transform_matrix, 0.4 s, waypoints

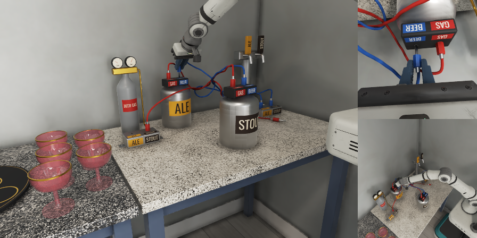R 781 330 261, 71 7 -70, -9 100 0, 16. Camera -240 733 375, 89 -34 -31, -37 -93 -4
matrix: -0.699 -0.095 0.709 0.781 -0.066 0.995 0.068 0.330 -0.712 0.001 -0.702 0.261; gripper: 0.016

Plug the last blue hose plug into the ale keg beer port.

matrix: -0.725 -0.094 0.682 0.782 -0.072 0.996 0.061 0.330 -0.685 -0.005 -0.728 0.239; gripper: 0.000
